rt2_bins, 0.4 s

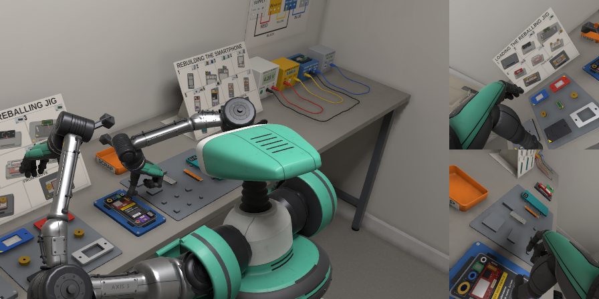R 524 -56 55, 1 3 -100, -1 -100 -3, 32, tips 16 14 111, 15 79 110, 6 44 74, -10 40 66, -21 39 60. L 457 302 280, 0 0 -100, -100 0 0, 96, tips 15 12 123, 21 -106 124, 4 -106 125, -13 -107 122, -28 -104 102. Base. Camera -490 939 1055, 51 -70 -50, -75 -65 12

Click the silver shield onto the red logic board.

0 139 92 126 126 132 127 226 129 136 127 129 120 127 128 128 127 128 128 127 128 128 127 128 128 128 128 128 128 0 128 128 128 128 128 128 128 128 128 128 128 128 128 128 128 128 128 128
